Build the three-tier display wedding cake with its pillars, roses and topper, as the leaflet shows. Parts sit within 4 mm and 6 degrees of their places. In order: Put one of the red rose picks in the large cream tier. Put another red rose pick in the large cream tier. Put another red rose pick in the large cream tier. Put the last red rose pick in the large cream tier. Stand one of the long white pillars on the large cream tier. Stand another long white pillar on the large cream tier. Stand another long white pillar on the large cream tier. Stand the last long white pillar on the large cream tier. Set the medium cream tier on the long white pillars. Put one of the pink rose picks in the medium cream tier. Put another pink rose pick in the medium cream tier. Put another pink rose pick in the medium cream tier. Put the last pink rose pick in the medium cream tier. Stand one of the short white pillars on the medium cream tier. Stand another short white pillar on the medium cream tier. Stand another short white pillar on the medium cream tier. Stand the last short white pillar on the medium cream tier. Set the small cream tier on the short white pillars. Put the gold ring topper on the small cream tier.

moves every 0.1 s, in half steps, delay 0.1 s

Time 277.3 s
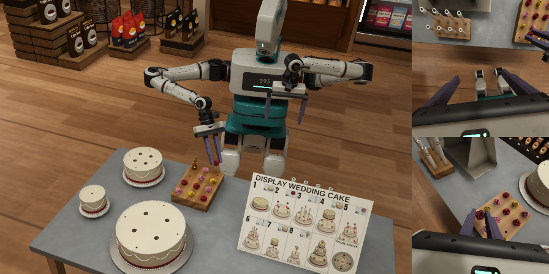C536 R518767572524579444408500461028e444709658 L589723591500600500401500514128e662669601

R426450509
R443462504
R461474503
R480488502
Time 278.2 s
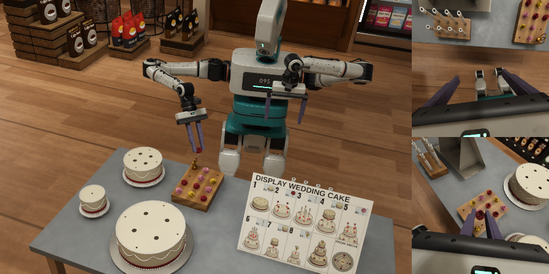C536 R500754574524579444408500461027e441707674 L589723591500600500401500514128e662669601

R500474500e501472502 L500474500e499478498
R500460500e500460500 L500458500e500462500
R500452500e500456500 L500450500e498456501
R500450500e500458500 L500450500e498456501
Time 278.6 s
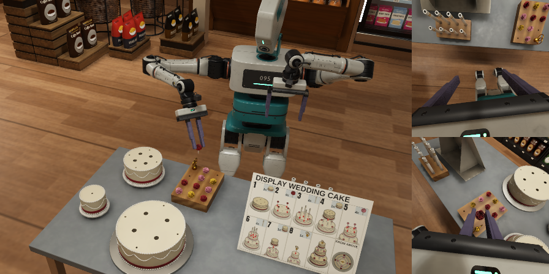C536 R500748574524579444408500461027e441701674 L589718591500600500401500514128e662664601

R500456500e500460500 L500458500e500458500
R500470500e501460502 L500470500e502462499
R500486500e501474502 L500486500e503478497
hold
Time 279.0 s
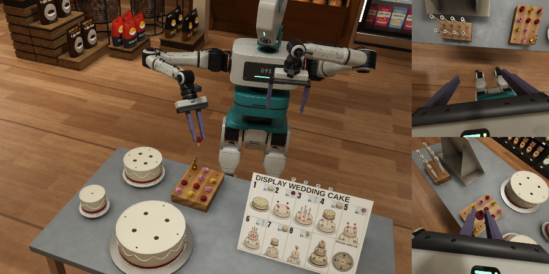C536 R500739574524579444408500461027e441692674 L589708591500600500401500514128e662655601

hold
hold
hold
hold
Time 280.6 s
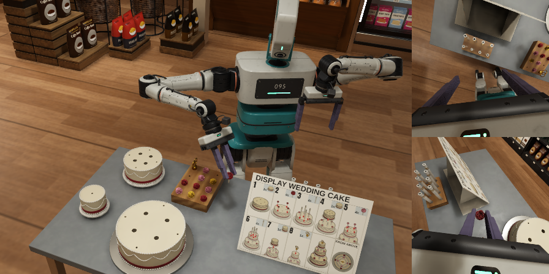C536 R530739517537579452421500439027e448691599 L611708556500600501401500489128e680654584

hold
hold
hold
hold
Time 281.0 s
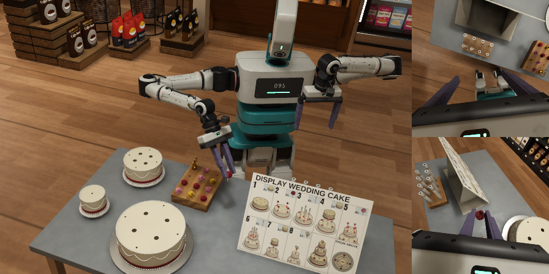C536 R529739519537579451420500440027e447691601 L611708557500600500401500489128e679654584

R484502488500506500500
R467506474500514500500
R448512459500524500500
R434514446500532500500
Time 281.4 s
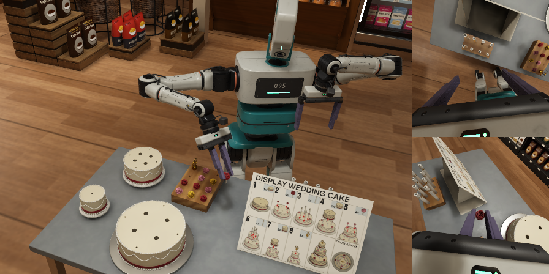C536 R526739516535579449417500444027e447691601 L611708557500600500401500489128e679654584

R426514440500536500500
R424516439500536500500
R424516439500534500500
R424514441498534501500
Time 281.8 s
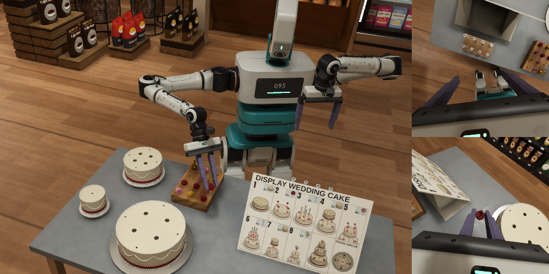C536 R510743504521579442406501466027e447692600 L611708557500600500401500489128e679654584

R424514441499536502500
R424514441501536502500
R424514441500536500500e513498473
R423516443498536501500e517494472
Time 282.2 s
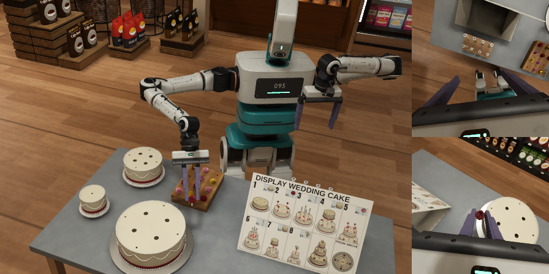C536 R492746491505579439400500492027e449693595 L611708557500600500401500489128e679654584

R423514443498534501500
R425514443500534500500
R425514443501536502500
R425516443499536502500
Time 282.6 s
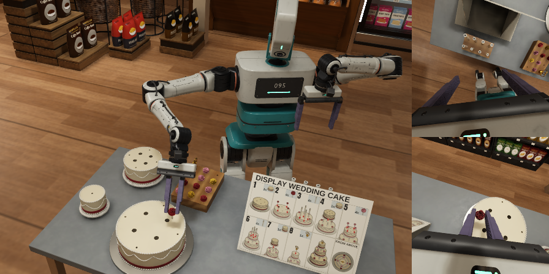C536 R475749478489579440402501519027e453692588 L611708557500600500401500489128e680654584

R423514443498534501500
R424514445500534500500
R428518446500534500500e550502442
R435522450499532502500
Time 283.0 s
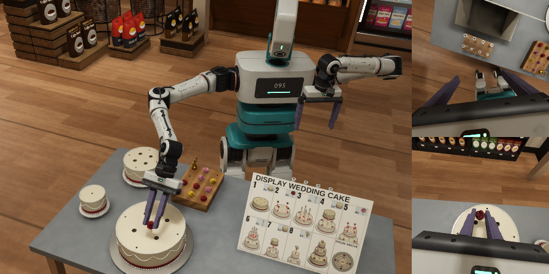C536 R458753466474580446410501544027e461694576 L611708557500600500401500489128e679654584

R457526467499522502500
R481532485498510501500
R493522496
hold
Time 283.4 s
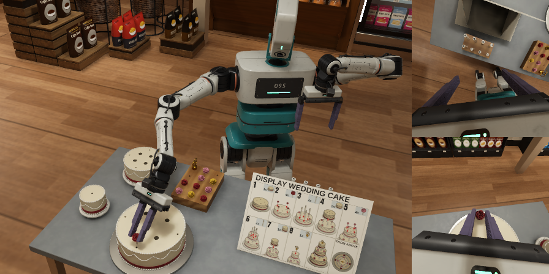C536 R448759459464579451419500559027e470696567 L611708556500600500401500489128e679654584

hold
hold
R500504500
R500510500501500502500
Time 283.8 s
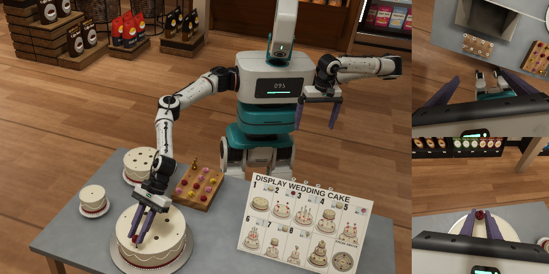C536 R447760459464579450419500559027e470697567 L611708557500600500401500489128e679654584

R500518500
R500522500
R500524500
R500526500
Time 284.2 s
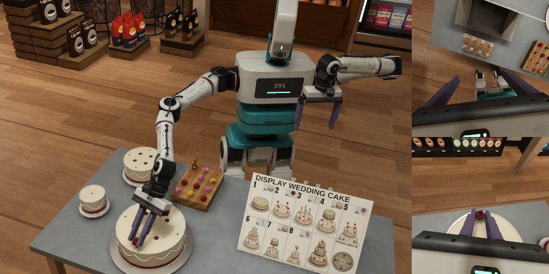C536 R447764459464579451419500559027e470698567 L611708557500600500401500489128e679654584

R500526500
R502522499
R502512499
hold
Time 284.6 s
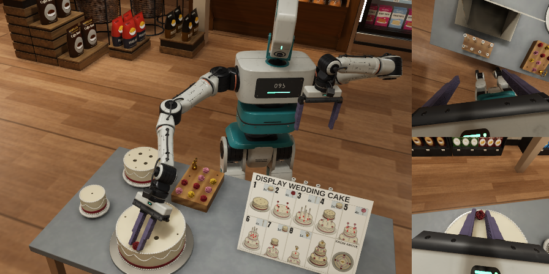C536 R447769459463579451419500559027e471701566 L611708557500600500401500489128e679654584

hold
R500502500500500500515
hold
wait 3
R499500498
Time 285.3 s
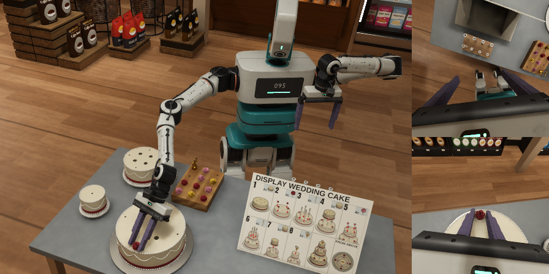C536 R447769459463579451419499559042e471701566 L611708557500600500401500489128e679654584

R499488498
R500468500
R506454515501504498500
R522450539503514495500
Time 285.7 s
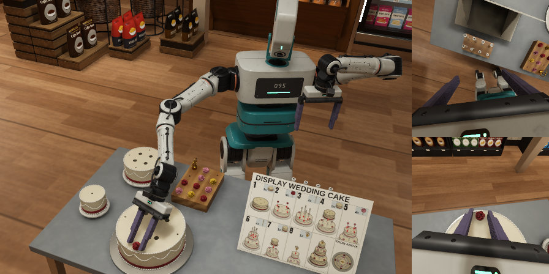C536 R447766459463579450419500559042e471700567 L611708556500600500401500489128e679654584

R535462563505524494500e470468525
R544484581506530492500
R549502590506532492500
R550510594506532492500
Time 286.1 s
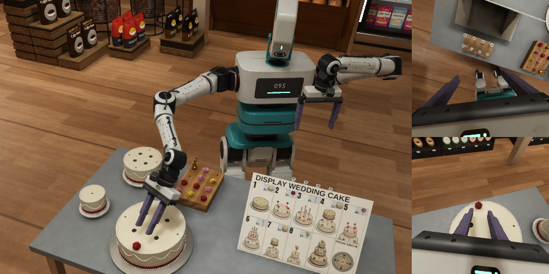C536 R455758472460582458429502571042e464694572 L611708557500600500401500489128e679654584

R549516596506530492500
R549518596507526494500
R549520596507524494500e483498520
R547522597507522494500e485496519
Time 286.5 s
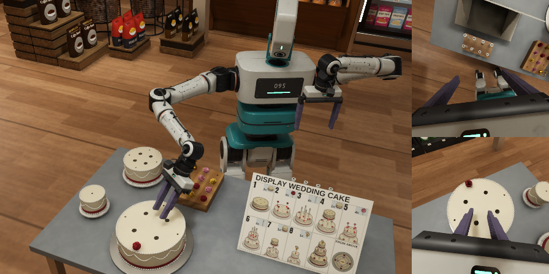C536 R466761492456585470446503584042e460694578 L611708557500600500401500489128e679654584

R547524597505522494500
R547526597505522494500
R545526595505520494500
R545528595507518494500
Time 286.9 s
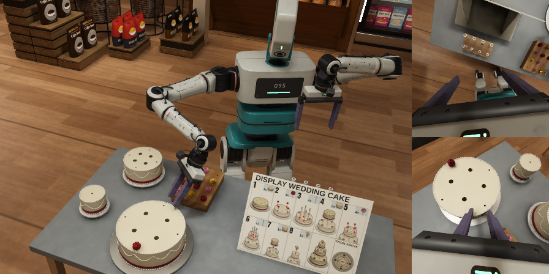C536 R477765513456587478461503592042e457695582 L611708557500600500401500489128e679654584

R545528597507518494500
R547528597505518494500
R545528595505518494500e502508499
R544526593505518496500e503508495
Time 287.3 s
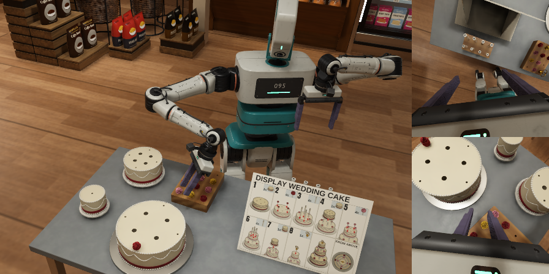C536 R488771533457589486473502596042e455698584 L611708557500600500401500489128e679654584

R538522581503516497500e506508492
R528518559503512497500
R516512535503506497500
R508504514
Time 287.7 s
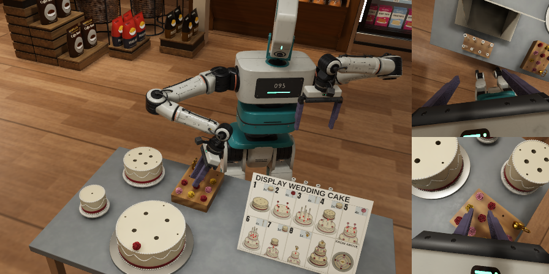C536 R496776550458590492484501599042e456699583 L611708557500600500401500489128e679654584

hold
hold
hold
R500506500500502500500
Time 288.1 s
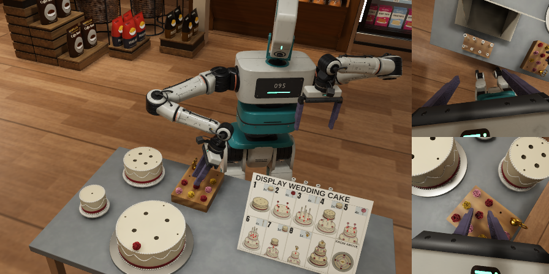C536 R497776552459591494485500599042e456699583 L611708557500600500401500489128e679654584

R499512498
R499522498
R500530500
R500532500
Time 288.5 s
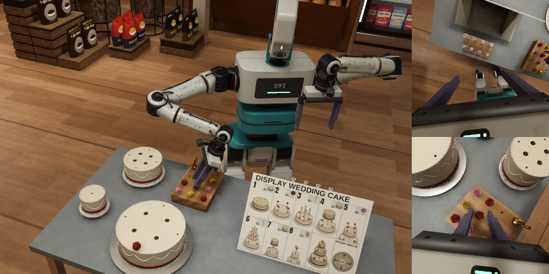C536 R497780552459591494486500599042e457701582 L611708557500600500401500489128e679654584

R500530500
R500518500500500500500
hold
hold
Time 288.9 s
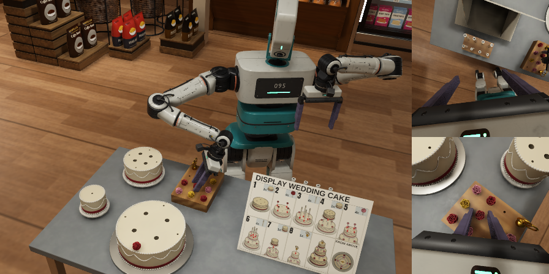C536 R497785552458591494486500599042e458703581 L611708557500600500401500489128e679654584

R500498500500500500480
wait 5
R500500500500500500492
hold
hold
R500480500
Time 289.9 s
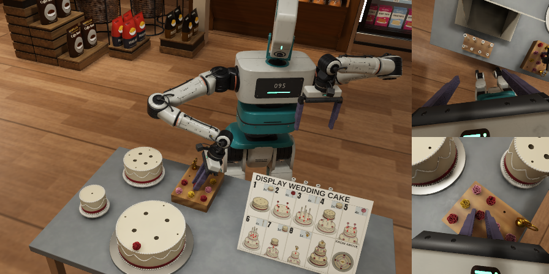C536 R497785552458591494486500599028e458703581 L611708557500600500401500489128e679654584

R499458498
R498434494
R497418482500498500500
R493422456501492502500
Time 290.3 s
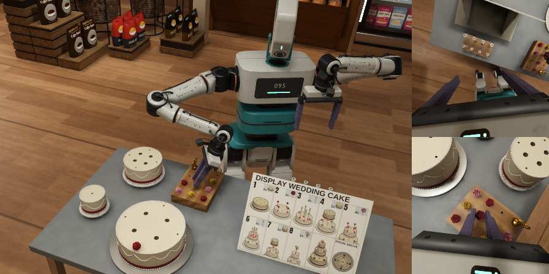C536 R497776551459591494486500599028e456700583 L611708557500600500401500489128e679654584

R490434430501486502500e507472488
R487448414500486500500e511472482
R486460408500486500500
R484470403500488500500
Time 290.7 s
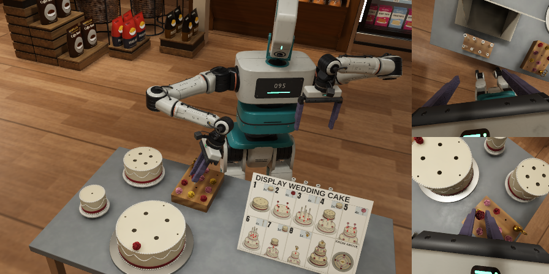C536 R494761538459591491478500598028e457694581 L611708557500600500401500489128e679654584

R481478401498490501500
R481486399498490501500
R481492399496490501500
R481498399496490501500e532492468
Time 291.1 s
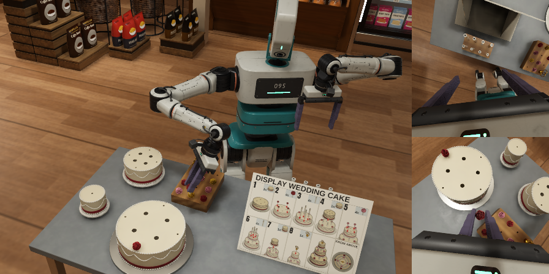C536 R490756516460591489470499595028e462692575 L611708557500600500401500489128e679654584

R481500399498492501500
R480500397498492501500
R481502399496492501500
R480504402496492501500
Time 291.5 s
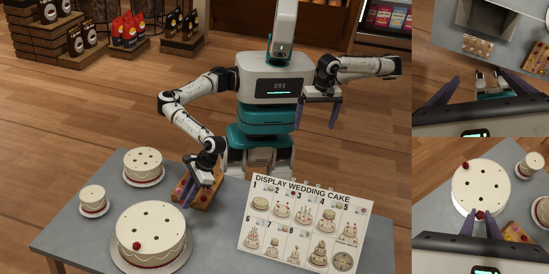C536 R485755494461591487465498593028e471691566 L611708557500600500401500489128e679654584

R482508409496492501500
R488522439
R495532470
R497524490498498501500
